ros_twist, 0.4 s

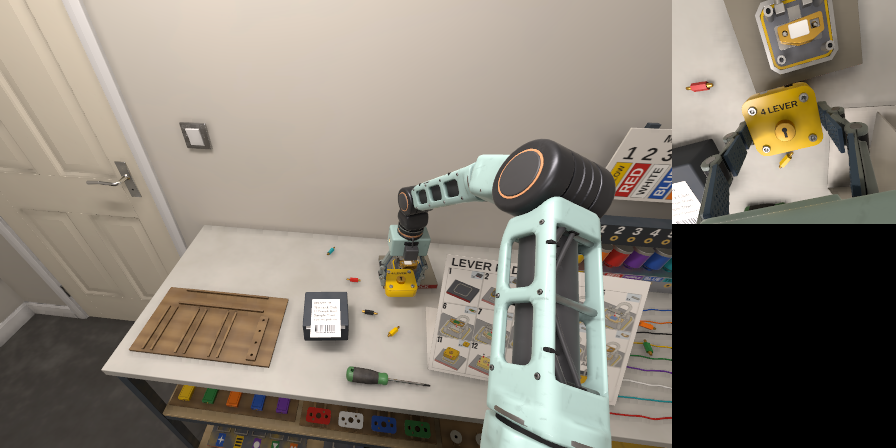R 604 35 90, 0 0 -100, 13 -99 0, 87. Base. Camera 4 147 773, 77 10 -63, 13 -99 0

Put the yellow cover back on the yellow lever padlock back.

twist: {linear: {x: 0.153, y: -0.049, z: 0.017}, angular: {x: 0.02, y: 0.00, z: 0.00}}
gripper: {position: 0.078}
cmd_vel: {linear: {x: 0.000, y: 0.000}, angular: {z: 0.000}}
